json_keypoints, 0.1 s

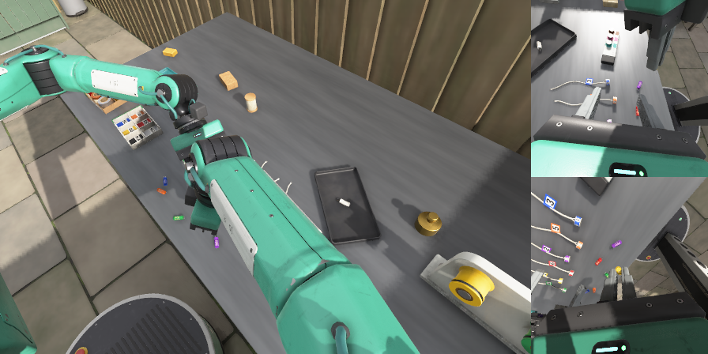R 446 -133 931, -19 28 -94, -83 -56 0, 8. L 530 -70 926, -23 -69 -68, -95 31 1, 62. Camera 349 -451 1457, 38 46 -80, 68 -73 -9
{"right": {"points": [469.4, -167.2, 1043.5, 458.2, -125.3, 930.7, 434.7, -141.1, 930.7]}, "left": {"points": [557.9, 12.5, 1008.2, 491.1, -57.5, 926.3, 568.9, -83.3, 925.9]}}

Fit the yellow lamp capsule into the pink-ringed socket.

{"right": {"points": [468.6, -174.2, 1064.3, 461.8, -150.2, 946.5, 445.9, -163.1, 946.6]}, "left": {"points": [557.8, 12.4, 1008.3, 490.9, -57.6, 926.4, 568.7, -83.4, 926.0]}}
